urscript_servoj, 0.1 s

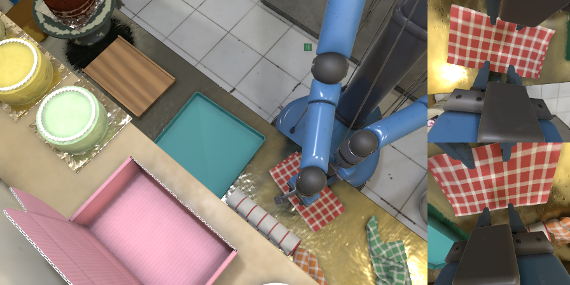R joints -32 36 48 0 -84 -137, 551 77 875, 0 0 -100, 19 98 0, 40. L joints -19 -10 106 -3 -72 9, 451 97 873, 41 -9 -91, -19 -98 1, 40. Torso joints 776. Base. Camera 863 78 2078, -20 -26 -94, -69 73 -5
servoj([-0.5575, 0.6273, 0.8423, -0.0043, -1.4716, -2.3938]) # right
rq_move(146) # right
servoj([-0.3383, -0.1690, 1.8549, -0.0536, -1.2510, 0.1536]) # left
rq_move(146) # left
set_torso([0.776])
set_base([0.000, 0.000, 0.0000])

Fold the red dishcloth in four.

servoj([-0.5568, 0.6350, 0.8139, -0.0038, -1.4515, -2.3924]) # right
servoj([-0.3368, -0.1675, 1.8458, -0.0520, -1.2434, 0.1509]) # left
set_base([0.000, 0.000, -0.0001])
